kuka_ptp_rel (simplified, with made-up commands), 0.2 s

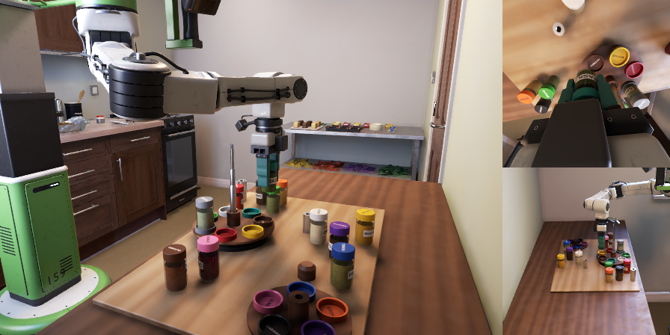R joints 45 78 -94 110 -103 91 -109, 725 83 152, 0 0 -100, -10 -100 0, 41. Torso joints 482. Base. Camera 1017 -684 386, -39 89 -24, 92 40 -1

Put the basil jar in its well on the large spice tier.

PTP_REL {A1 -0.13, A2 -1.82, A3 -2.74, A4 4.99, A5 -2.67, A6 -0.43, A7 5.57}
GRIP(31.3)
